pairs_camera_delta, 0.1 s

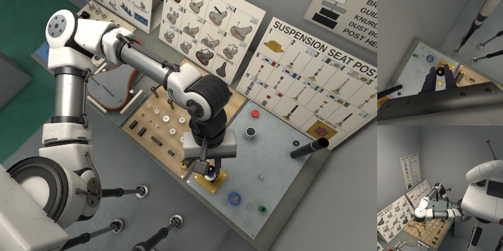R 56 111 517, 11 71 69, -99 8 8, 20. Base. Camera 790, -9 -31 -95

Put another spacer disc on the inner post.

position x=+2 y=+7 z=+21 rotation rx=+0.0 ry=+0.0 rz=+0.0 grip=-19
